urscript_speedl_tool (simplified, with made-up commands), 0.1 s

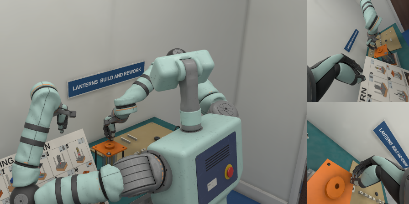R -129 786 1506, 1 100 5, -53 -4 85, 11, tips 12 28 105, 20 52 105, 6 50 106. L -264 634 1261, 1 99 17, -5 17 -98, 9, tips 13 -29 105, 18 -50 105, 4 -50 106. Base. Camera 957, 2 39 92, 100 -5 0

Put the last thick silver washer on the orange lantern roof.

right: speedl(in_tool([0.000, 0.000, 0.000, -0.05, -0.04, 0.00]), a=5)
right: rq_move(255)
right: set_thumb([0.000, 0.000, 0.000])
right: set_index([0.000, 0.000, 0.000])
right: set_middle([0.000, 0.000, 0.000])
left: speedl(in_tool([-0.002, 0.003, 0.000, 0.00, 0.00, 0.00]), a=5)
left: rq_move(229)
left: set_thumb([0.000, 0.000, 0.000])
left: set_index([0.000, 0.000, 0.000])
left: set_middle([0.000, 0.000, 0.000])
set_base([0.000, 0.000, 0.00])
